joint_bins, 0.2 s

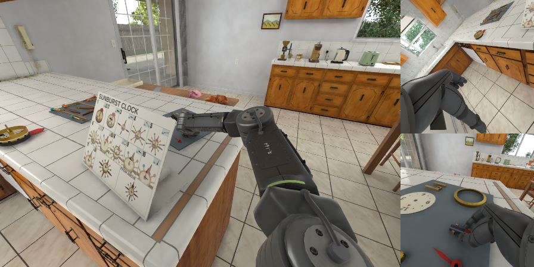R joints 99 58 -119 67 52 -56 132, 638 -562 21, 54 -1 -84, -3 -100 0, 2, tips 14 29 104, 14 49 105, 6 37 54, -8 34 49, -17 32 46. L joints -2 119 24 106 108 -68 28, 466 360 287, 0 0 -100, -100 0 0, 81, tips 13 10 103, 18 -89 104, 3 -90 105, -11 -90 102, -24 -88 86. Torso joints 696. Base. Head -49 31. Camera 112 -67 469, 56 -64 -52, -75 -66 0

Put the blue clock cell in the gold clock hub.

142 138 132 141 128 120 114 0 128 128 128 128 128 128 128 128 128 128 128 128 128 128 128 129 127 128 128 128 128 128 255 128 128 128 128 128 128 128 128 128 128 128 128 128 128 128 128 128 128 128 128 128
